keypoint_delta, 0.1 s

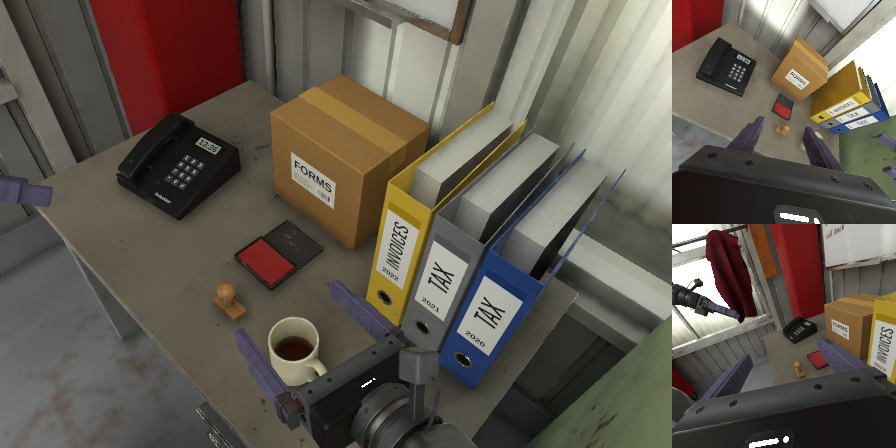R -18 474 273, -56 26 79, 82 6 57, 110. L -366 464 439, 64 63 44, 75 -38 -54, 67. Camera 1486, 4 75 65, 100 -5 0

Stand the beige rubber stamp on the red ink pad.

R500500500 L519537515500507475517502484
